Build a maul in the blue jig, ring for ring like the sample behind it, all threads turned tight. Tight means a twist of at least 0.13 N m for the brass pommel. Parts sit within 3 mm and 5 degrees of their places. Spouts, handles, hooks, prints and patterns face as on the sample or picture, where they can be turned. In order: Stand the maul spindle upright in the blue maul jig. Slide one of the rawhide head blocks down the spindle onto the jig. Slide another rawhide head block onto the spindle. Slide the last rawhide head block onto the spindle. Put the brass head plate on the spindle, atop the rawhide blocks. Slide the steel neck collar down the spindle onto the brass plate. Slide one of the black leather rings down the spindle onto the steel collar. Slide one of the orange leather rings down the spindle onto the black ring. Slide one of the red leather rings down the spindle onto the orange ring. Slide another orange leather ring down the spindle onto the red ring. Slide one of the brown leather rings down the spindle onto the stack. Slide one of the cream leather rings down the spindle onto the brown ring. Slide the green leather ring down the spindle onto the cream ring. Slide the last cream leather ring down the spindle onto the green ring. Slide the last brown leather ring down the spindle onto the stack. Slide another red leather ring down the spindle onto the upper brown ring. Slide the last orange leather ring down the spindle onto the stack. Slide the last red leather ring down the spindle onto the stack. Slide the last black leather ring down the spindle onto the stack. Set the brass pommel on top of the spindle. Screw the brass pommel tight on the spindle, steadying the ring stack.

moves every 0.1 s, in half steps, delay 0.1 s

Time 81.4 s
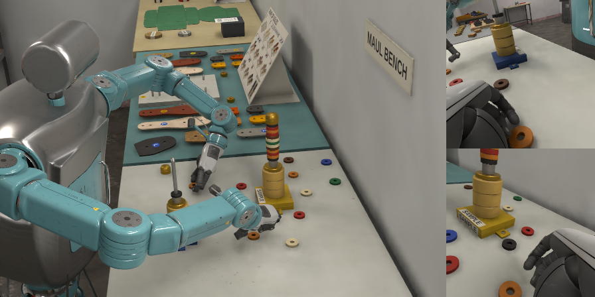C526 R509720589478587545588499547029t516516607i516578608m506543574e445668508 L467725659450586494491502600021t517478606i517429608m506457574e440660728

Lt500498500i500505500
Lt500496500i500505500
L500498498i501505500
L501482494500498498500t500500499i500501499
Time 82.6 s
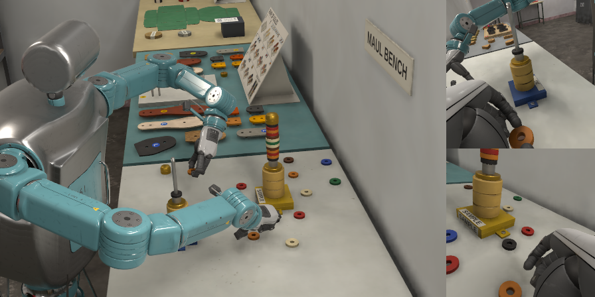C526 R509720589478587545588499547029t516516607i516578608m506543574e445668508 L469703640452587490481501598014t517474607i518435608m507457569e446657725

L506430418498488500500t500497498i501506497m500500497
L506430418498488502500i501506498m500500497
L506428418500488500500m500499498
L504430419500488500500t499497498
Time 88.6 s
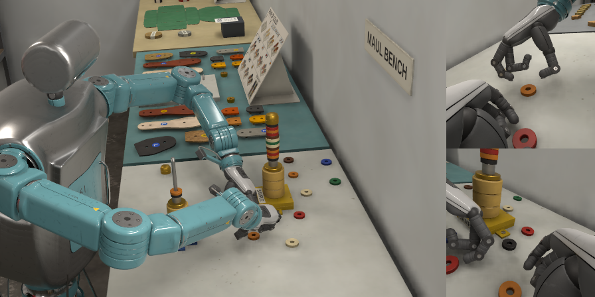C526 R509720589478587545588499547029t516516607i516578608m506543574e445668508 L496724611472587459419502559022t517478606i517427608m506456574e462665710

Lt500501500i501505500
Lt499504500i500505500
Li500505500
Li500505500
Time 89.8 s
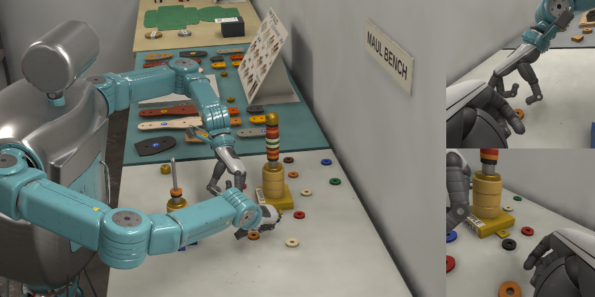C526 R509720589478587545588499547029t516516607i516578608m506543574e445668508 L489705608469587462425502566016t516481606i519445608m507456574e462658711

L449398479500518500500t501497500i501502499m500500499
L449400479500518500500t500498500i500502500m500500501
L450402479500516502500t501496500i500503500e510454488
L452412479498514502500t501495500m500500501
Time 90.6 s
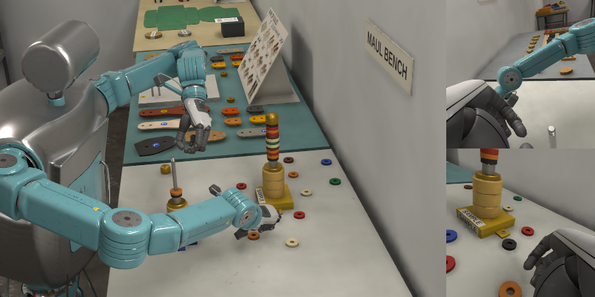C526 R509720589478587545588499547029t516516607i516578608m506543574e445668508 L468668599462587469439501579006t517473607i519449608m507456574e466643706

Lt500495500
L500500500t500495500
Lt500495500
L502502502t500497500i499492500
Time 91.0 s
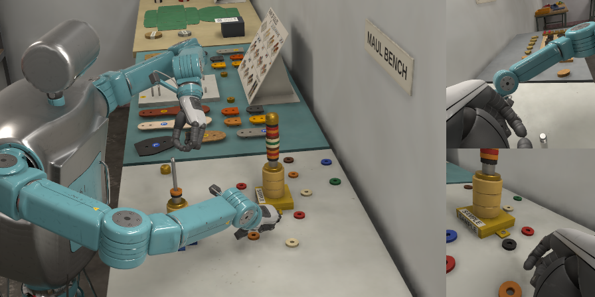C526 R509720589478587545588499547029t516516607i516578608m506543574e445668508 L467667598462587469439501579000t517468607i519449608m507456574e467641705

L509514505t500504500i498486500
L520530509500498500500t500510499i498482500
L533550516500496500500t499515501i498482500
L541564520500494500500t498515502i498485501
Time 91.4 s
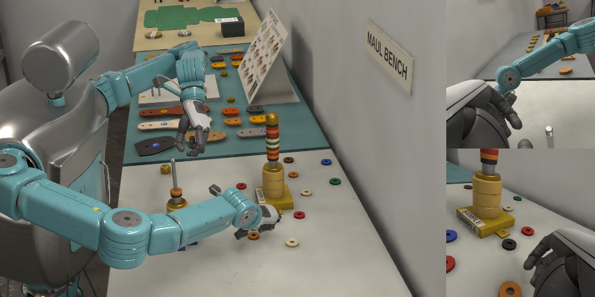C526 R509720589478587545588499547029t516516607i516578608m506543574e445668508 L468670599462587469438501579008t517469607i518436608m507456575e466643706

L544572524500492500500t498511502
L546574526500492500500e485528520
L548574525500492500500
L548574525500492500500
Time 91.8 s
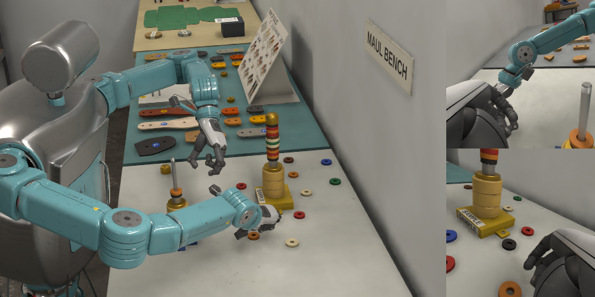C526 R509720589478587545588499547029t516516607i516578608m506543574e445668508 L479687605463587466434501575031t515485608i516422609m507456575e464650710

L548576525500492500500
L546576526500492500500
L544574524500492498500
L541572520500492498500
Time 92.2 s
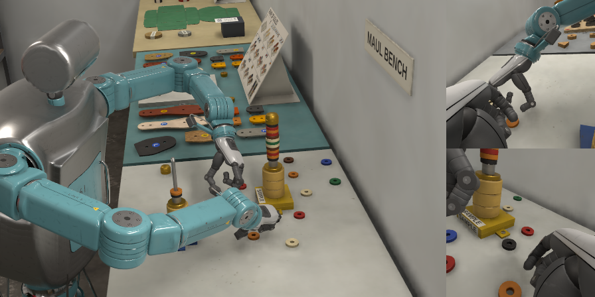C526 R509720589478587545588499547029t516516607i516578608m506543574e445668508 L489703610465586464430501571031t515485608i516422609m507456575e462657712

L535566515500494500500
L524556511500496500500e503512495
L513546506e503510495
L506534501500498500500
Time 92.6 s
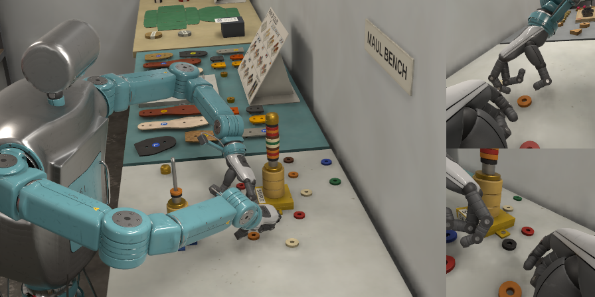C526 R509720589478587545588499547029t516516607i516578608m506543574e445668508 L496716613466586462427502569031t515485608i516422609m507456575e462662711

L504520499
hold
L500500500
hold
L500502500t501498498i501502498
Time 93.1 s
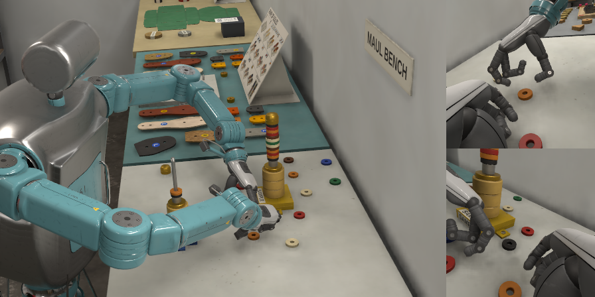C526 R509720589478587545588499547029t516516607i516578608m506543574e445668508 L496720613466586462427501568031t515485608i516422609m507456575e462663711

L495510497t501496498i501504499
L493522493500498498500
L491526491t500495499i500505500
L491522491500500500500i500505500
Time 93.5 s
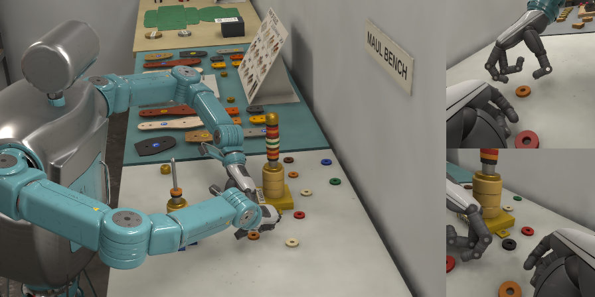C526 R509720589478587545588499547029t516516607i516578608m506543574e445668508 L495723612468587462426502567026t516482607i517425608m507456575e462664710

L495514495t501496500i501505500
Li501505500
Li501505500
Li500505500
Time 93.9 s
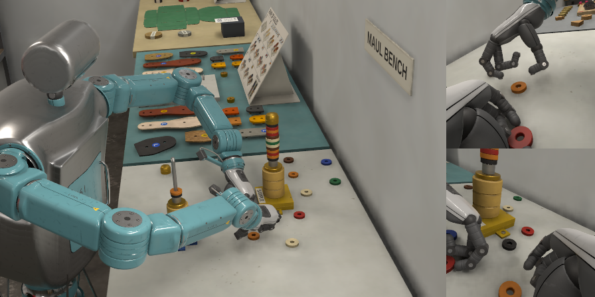C526 R509720589478587545588499547029t516516607i516578608m506543574e445668508 L494725611467587462426502568019t517477606i517432608m507456575e463666709

Lt500497500i500505500
Lt500496500i500505500
Lt499499499i500501499
L498498500t500497499i501504498m500500498
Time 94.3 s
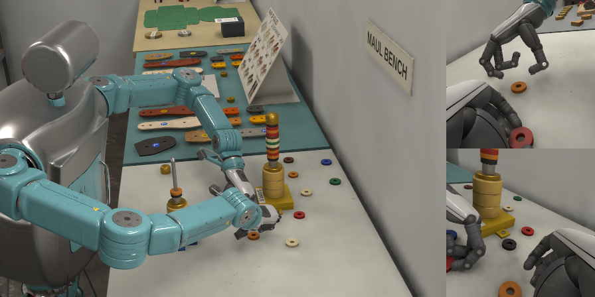C526 R509720589478587545588499547029t516516607i516578608m506543574e445668508 L494725611467587462426502568015t517476607i517436608m507456575e463666709

L496480499t500494498i501506497m500500497
L493456497500502500500t500497499i501504498m500500497
L485434492500504500500t500498499i501503499m500500497
L472420488500506500500i501504498m500500497
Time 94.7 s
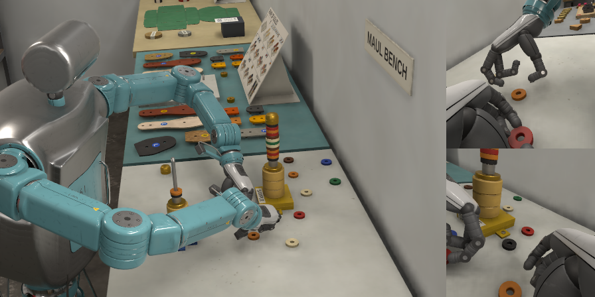C526 R509720589478587545588499547029t516516607i516578608m506543574e445668508 L494721611467587462427502568014t517475607i518435608m507456572e462664710

L463408483500508500500m500500497e501460506
L457400480500510500500m500500497
L452398479500510500500t499497498i500505497m500500497
L451400481500510502500t500496498i501506497m500500497
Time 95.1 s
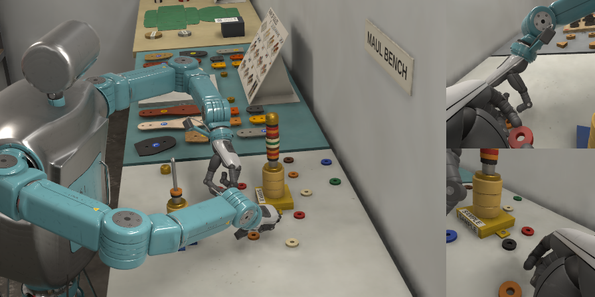C526 R509720589478587545588499547029t516516607i516578608m506543574e445668508 L485699607465587465431502572014t518475607i518435608m507456568e462657711

L450400479500510502500i501507497m500500497
L452402477500510500500t500495498i502508497m500500497
L454412476500510500500m500499498e512456484
L456426478500508502500t499495497m500499498
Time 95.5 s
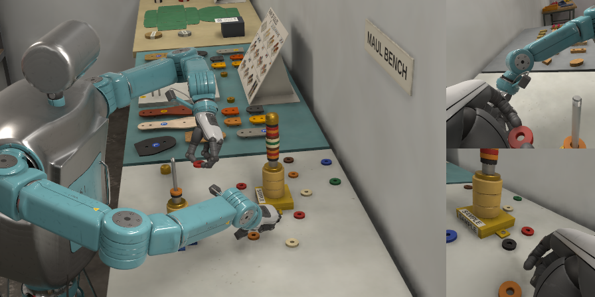C526 R509720589478587545588499547029t516516607i516578608m506543574e445668508 L476680604463587467435502576014t518474607i518435608m507456564e464649709

L460446477500506502500
L467464481
L480482487t500496498i500508497
L493494495t500499499i500505498
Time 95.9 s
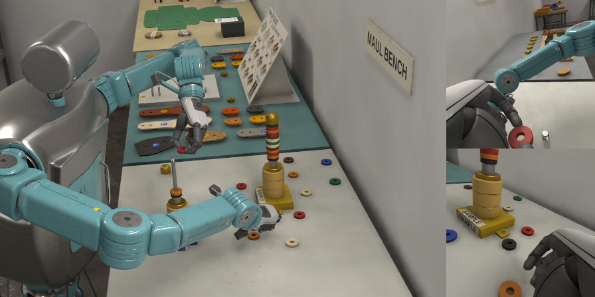C526 R509720589478587545588499547029t516516607i516578608m506543574e445668508 L467667599461587469439501579014t517474607i518434608m507455563e467642705

Lt500500499
Lm500500501
R500502500t501504499i500497500 L498500498
R499510504500498500500t501506499i500495500 L487500492i500504499
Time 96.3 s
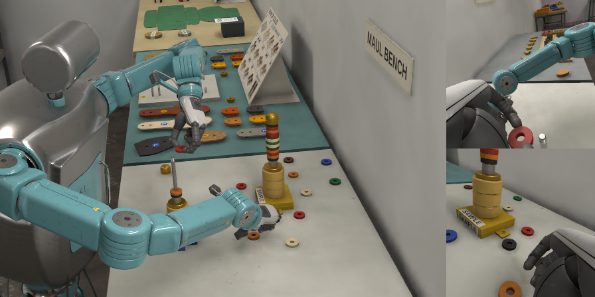C526 R509720589478587545588499547029t516516607i516578608m506543574e445668508 L466667598461587469439501579015t518475607i518435608m507455563e467641705

R495520511 L475500481
R496526513t500500499i500499500 L475502481
R497524510t500502499i500498499m500500499 L480502485
R497514507t500501500i500498500m500500501 L489506492
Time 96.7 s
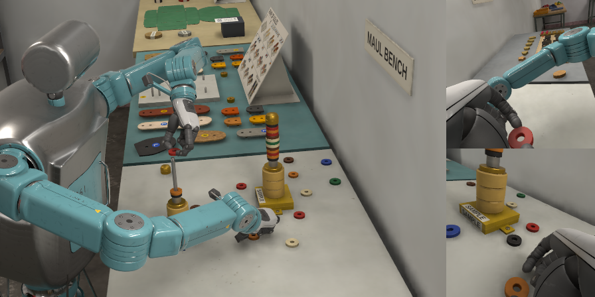C526 R508724591477587544588499548022t517521606i516573608m506543574e445670510 L462667595461587469439501579015t518475607i517435608m507455563e469640702

R498504502t500500501i501497499m500501500 L498512498
Ri500499501m500500501 L500518500
Rt500500501 L500524500
Rt500501500 L500542500
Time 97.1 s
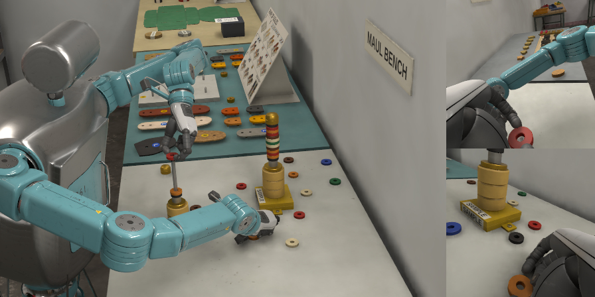C526 R508725592477587544588499548021t517522607i517571607m506544574e445671510 L461670594461587469439501579015t518475607i517435608m507455563e469640701

L500560500e501524504
L500578500e501530506
L500582500
L500566500
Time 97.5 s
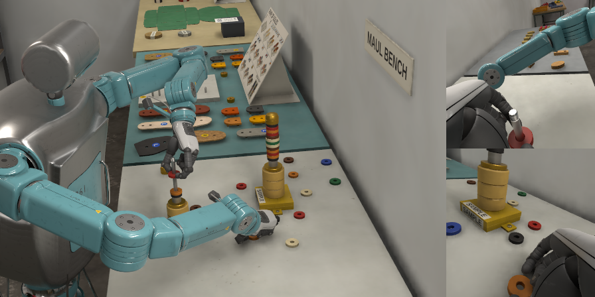C526 R508725592477587544588499548020t517523606i517571608m506543574e445671510 L461684594461587469439501579015t518475607i517435608m507455563e470646702

L500542500
L500520500
hold
hold
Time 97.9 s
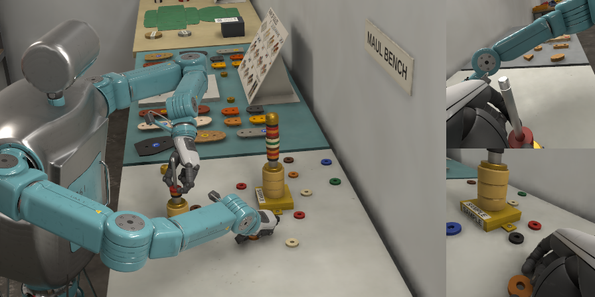C526 R508725592477587544588499548020t517523606i517571608m506543574e445671510 L461692594461587469439501579015t518475607i517435608m507455563e470651702

hold
hold
hold
Ri500499500 Lt499499499m500500501
Rt501505500i501495500 L500498500i500502499
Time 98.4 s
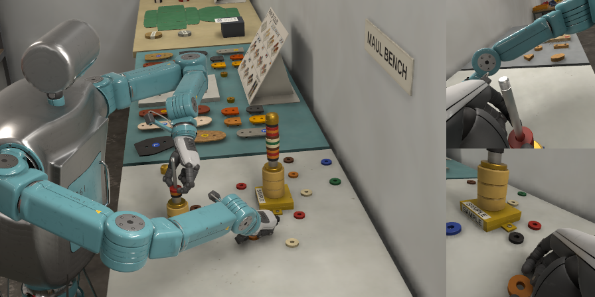C526 R508725592477587544588499548020t517523606i517571608m506543574e445671510 L461692594461587469439501579015t518475607i517435608m507455563e470651702

R498502498i501495500 Lt500501500i500499500m500500499
Ri501495500 Lm500500499
R500500498t500498499i500499499 L503500504t500502500i500498500
R500490500t499501499i500497498m500500499 L518498514t500503500i500498500
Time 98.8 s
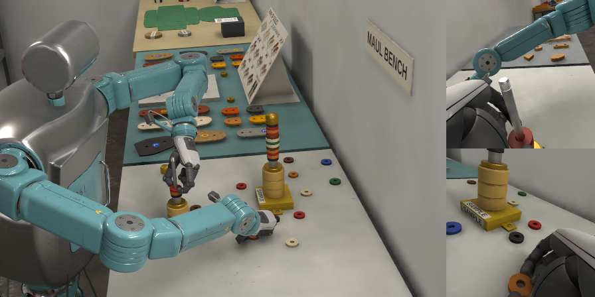C526 R508725591477587544588498548014t517526607i518567608m506543574e445671510 L461692594461587469439501579017t517476607i517434608m507455563e470651702

R498480500t500504498i501494497m500500497 L534498527t500504500i500497500
R492470499t500507498i501493497e500474488 L547502544500496500500t499508501i499490499m500501505
R488466498m500500497 L553508559500490500500t498508503i498489500m500500506
R482460499t501508498i501492498m500500497 L553518575500482500500t499505501m500500506
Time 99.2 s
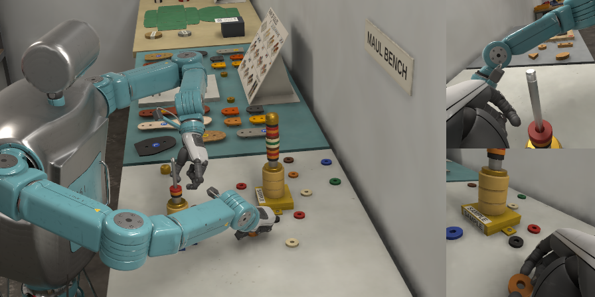C526 R507722591477587544588499548014t517526606i518566607m506543572e445668509 L467692600461587468438501579023t517481607i517429608m507455564e466651707

R475456497t501505498i501494498m500500497 L549526586500476500500m500500506
R469452494t500503499i500496499m500500497 L547530590500474500500t500500499
R463448495m500500497 L549530590500474500500m500501504
R459448496m500500497 L552530592502474500500
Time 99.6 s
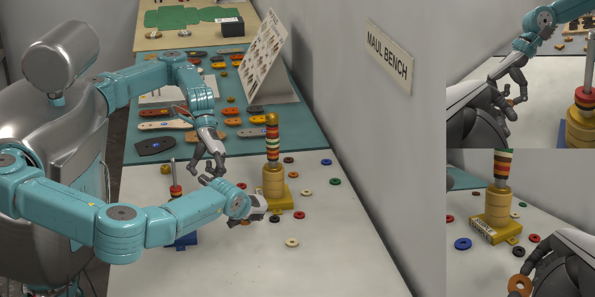C526 R503714591477587544588498548014t518526607i517566608m506544569e444662504 L477696615466587463428501570032t516486608i516421608m507456572e452654721

R459448496t500504498i501495498m500500497e484460472 L554528591502476500500
R459448494m500500497e484460474 L555526589500478500500
R459450494m500501498 L557526587500480500500
R459450496t500505498i501494498m500501498 L559524586500482500500
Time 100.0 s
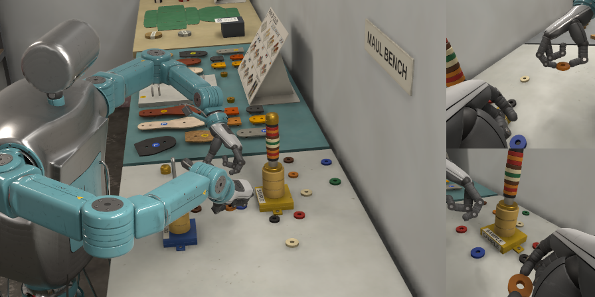C526 R493701589478587544588498548013t517526607i517566608m506544565e440653497 L490702636474586457416501554032t516486608i516421608m507457574e439654728

R459448496 L561522586502484498500
R459448496 L563522584502484498500
R459448494 L564520582500486500500
R461450494 L568518581500490500500
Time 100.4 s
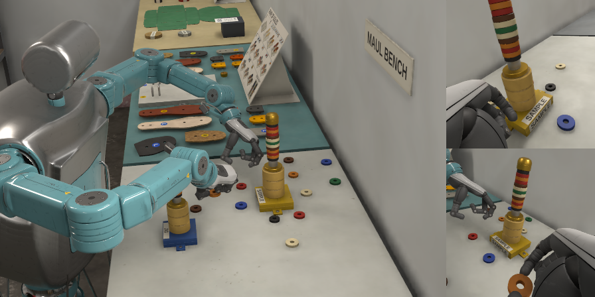C526 R484690588478587544588498548014t517526607i517566608m506545563e436647493 L503707655480587454410502543032t516486608i516421608m507457574e435655730

R459450496e480468485 L568518581500492500500
R460450500e480464487 L570516579502492500500
R460450500 L572514579502494500500
R464456501 L574516578502494500500e547506475
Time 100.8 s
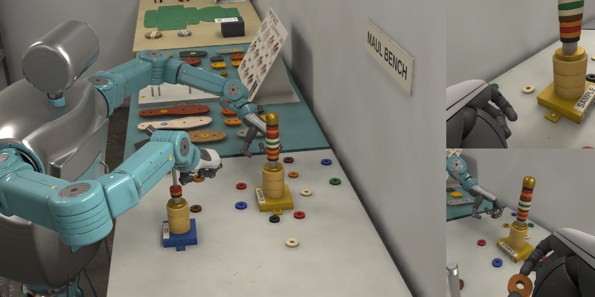C526 R477680587478587544588498548014t517526607i517566608m506545563e431640489 L516711670482586452407501537032t516486608i516421608m507457574e439656729

R468462503 L572516577e550508471
R469466507 L569516571502496498500e553514464
R473472510 L559524562500496498500e555520460
R480478513 L542528542500496500500e545520463
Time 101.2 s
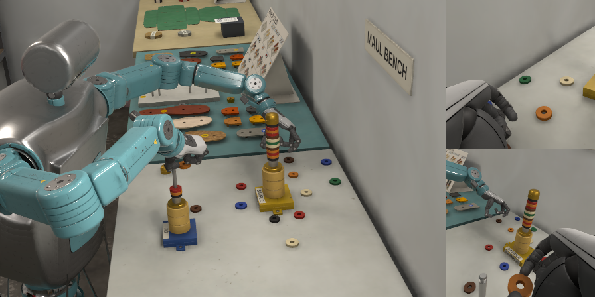C526 R468671588477587544588498548014t517526607i517566608m506545563e428635488 L533714688484586452406501534032t516486608i516421608m507457574e450658722

R486488512 L526530525502496500500
R491494507 L514520510
hold
L500502502
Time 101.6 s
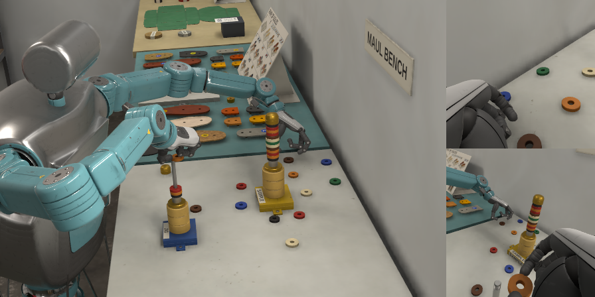C526 R465667590477587544588499548014t517526607i517566608m506545563e428633489 L540720694485586452405502532032t516486608i516421608m507457574e457662716

hold
hold
R492500515 L499510494t500497499i500503499
R486500530 L497522490t500495499i501505499
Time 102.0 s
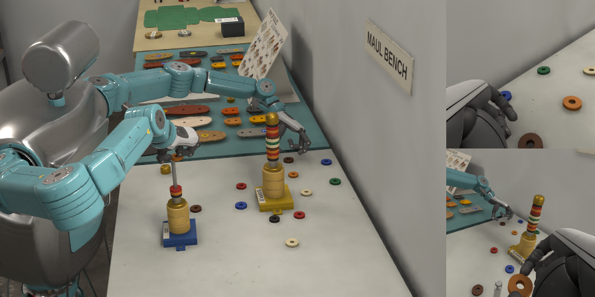C526 R465667590477587544588499548014t517526607i517566608m506545563e428633489 L540720694486587452405502532032t516486608i516421608m507457574e457662716

R484502533 L497526490
R487502524 L497522492t501495499i501505500
R494506511 L497514492t501496499i501505500
R498512502 Li500505500
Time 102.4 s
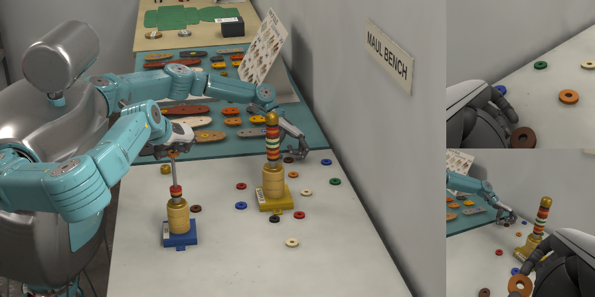C526 R462667596477587544588499548014t517526607i517566608m506545563e431631492 L539725692485587452405502532024t516481607i517426608m507457574e457664716

R500518500 Lt500498500i500505500
R500524500 Li500505500
R500540500 Lt500498500i501505500
R500556500e506522497 Lt500496500i500505500
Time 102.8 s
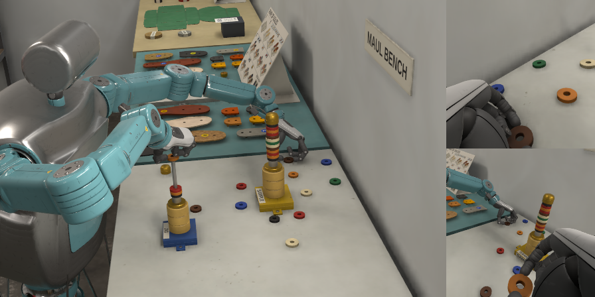C526 R461671597477587544588499548014t517526607i517566608m506545563e432633492 L539725692486587452405502532018t517477606i517433608m507457574e456664716

R500570500 Lt500499499i500501499m500500499
R500574500 Lt500497499i501503498m500500497
R500560500 Lt500495498i501505497
R500538500 Lm500500497
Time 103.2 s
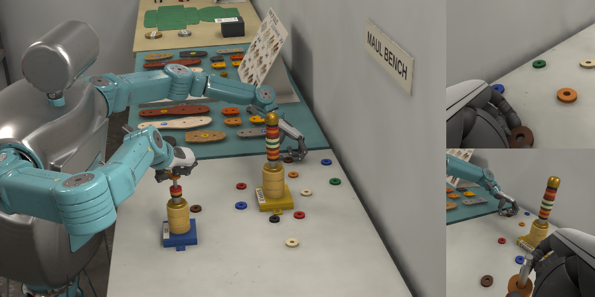C526 R461685597477587544588499548014t517526607i517566608m506545563e434640492 L539725692486587452405502532016t517476606i517434608m507457573e456664716

R500518500 Lt500494498i501507497m500500497
Lt500495498m500500497
Lm500500497
hold
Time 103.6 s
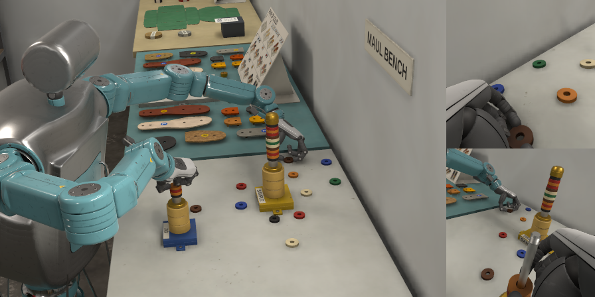C526 R461690597477587544588498548014t517526607i517566608m506545563e435643492 L539725692486587452405502532015t517475607i517433608m507457570e456664716

Rt500504498i501495498 L500498500m500500497
Rt500501499i500498499 L495482497500502500500
R500498500t500499500i500501500 L488464488500504500500m500500497
R500498500t500498500 L473452467500510500500
R502498498t500497500i500502500 L454452448500516500500
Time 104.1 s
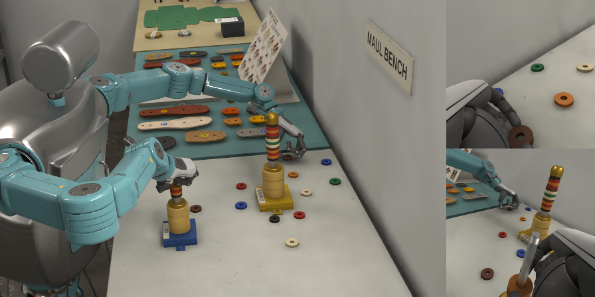C526 R461690597477587544588499548014t518526606i517567608m506545563e435643492 L538723691485587452405502533015t518475607i517433608m507456566e455662718

R511498480t500497500i500503500 L442454436500520500500t499494497i501508497m500499498
R523498464t499495500i499506500m500500502 L437458428500522500500t500493497i502509497
R540504454500502500500t498490502i498511500m500499506e477498477 L436458422498522500500m500499499
R556512456500504500500t498492501e484502484 L436458422498520502500
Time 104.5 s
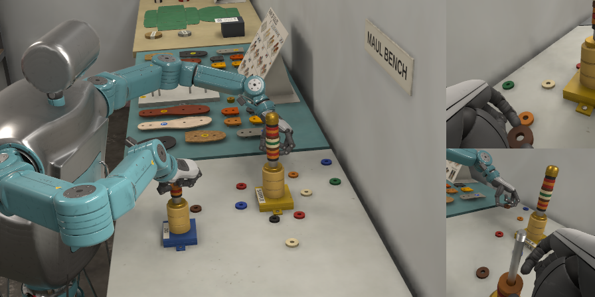C526 R464689593477587544588499548020t517522607i517570608m506545563e432643489 L526712678479587455411502545015t517475607i517433608m507456563e447657724

R574524467500506500500i499505500m500500506e502514500 L436458422500520502500
R588534479500508500500t500499500m500500506e521522517 L438456422500518500500
R595540484500508500500e528526524 L440456422498516500500
R597538486500510498500m500500503e531526530 L442456421498516502500
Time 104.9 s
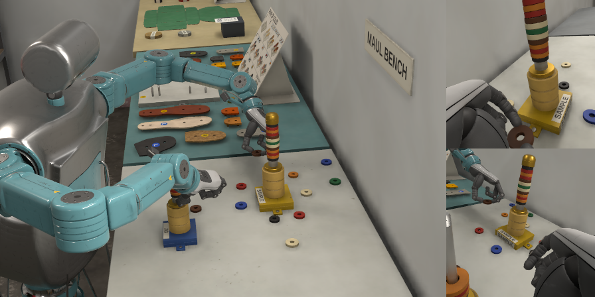C526 R479694585479587545590499544032t516514608i516579608m506544571e432645489 L512703661473587459418501558015t517475607i518433608m507455563e443655727

R597538486500510498500e531528532 L442456419498514502500
R597538486500510498500 L444454419498514500500
R597538486500510498500 L444452419500512500500
R595538486500510500500 L444452419500512500500
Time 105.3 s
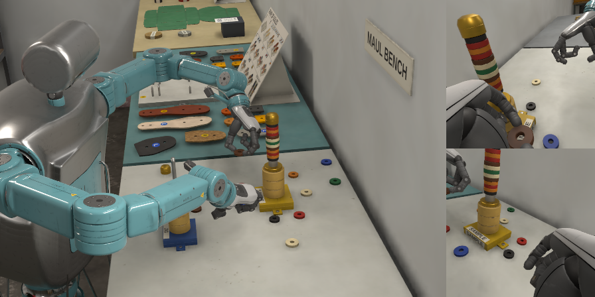C526 R500702583482587547592499539032t516514608i516579608m506544574e439652496 L500693644468587462425502566015t517475607i518433608m507455563e443653726

R595540486500510500500 L446452419498512500500
R595540486500510498500 L446454419498512502500e535478477
R585540490500510498500 L446454419500510502500e540478472
R570540494500508498500 L446452419500510500500e545474463
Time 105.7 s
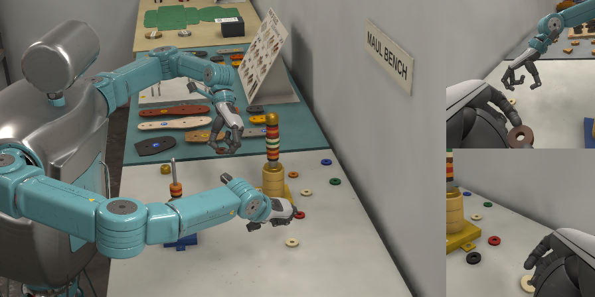C526 R520711580485586548595499532032t516514608i516579608m506544574e446661507 L488683627465587465431501572015t517475607i518433608m507455563e450650722

R549540501500506498500 L444454419498510500500
R529534504 L444454421498510500500
R513522504 L448460431498508500500
L455468442500506500500
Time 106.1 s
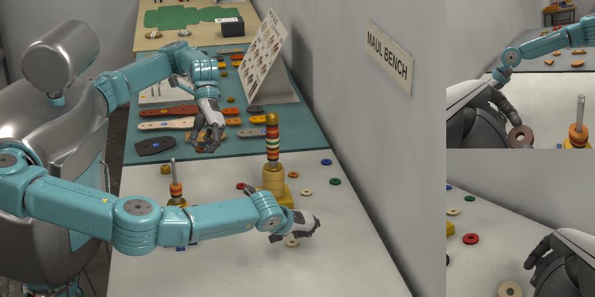C526 R531718579487586549596499529032t516515608i516579608m506544574e450668519 L477674612463587467435501576015t517475607i518433608m507455563e460644714

L461476455500506500500
L469482466
L483490482
hold
